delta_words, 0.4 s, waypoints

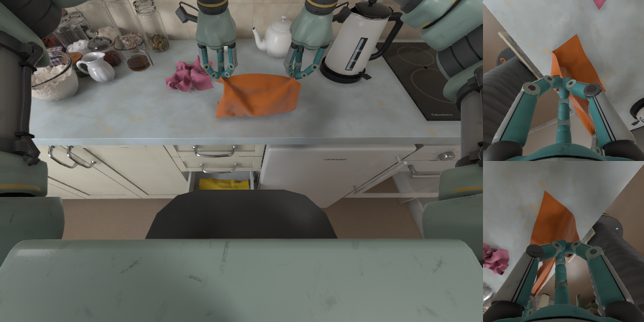R 152 302 450, 0 100 9, 0 9 -100, 0, tips 0 -2 146, 0 7 144, -9 -2 145. L -55 301 449, 0 100 9, 0 -9 100, 0, tips 0 5 147, 7 -5 146, -7 -3 146. Base. Head 0 60. Camera 1385, 0 87 50, 100 0 0

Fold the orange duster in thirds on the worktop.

R down 48 near 49 tipnear 1 open 49t500531475i470475465m541484461 L down 48 near 49 tipnear 1 open 50t500466472i462523461m538520461 B500500500
